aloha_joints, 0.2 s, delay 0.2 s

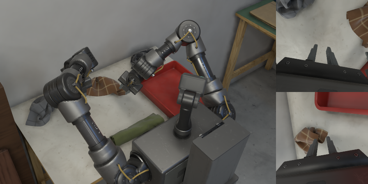R joints 134 8 -113 119 -66 1 89, 520 -77 47, 52 -1 -85, -80 -34 -49, 30. L joints 141 14 -128 94 -64 47 -17, 524 170 112, 0 0 -100, -2 -100 0, 30. Torso joints 455. Base. Camera -474 658 1212, 56 -46 -69, -61 -79 3
[2.464, 0.245, -2.241, 1.643, -1.118, 0.828, -0.298, 0.28, 2.332, 0.142, -1.977, 2.080, -1.148, 0.011, 1.550, 0.27, 0.455, 0.000, 0.000, 0.000]

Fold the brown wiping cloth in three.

[2.461, 0.247, -2.241, 1.645, -1.117, 0.825, -0.296, 0.28, 2.327, 0.075, -2.035, 2.198, -1.194, -0.262, 1.964, 0.32, 0.456, 0.000, 0.000, 0.000]
